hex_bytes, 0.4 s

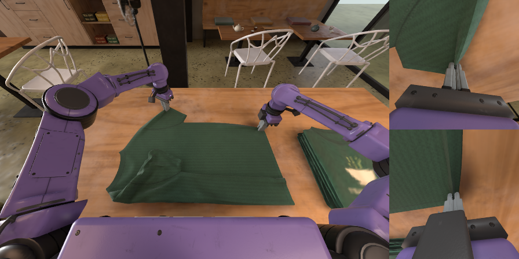R 335 526 387, 0 100 0, 0 0 100, 4. L -158 521 524, 1 100 1, -85 0 52, 4. Base. Head 0 54. Camera 541, 0 81 58, 100 0 0

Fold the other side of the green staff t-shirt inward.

8017E8776800800800FFF82B7EB6A080A73C82CF0B800800800800800
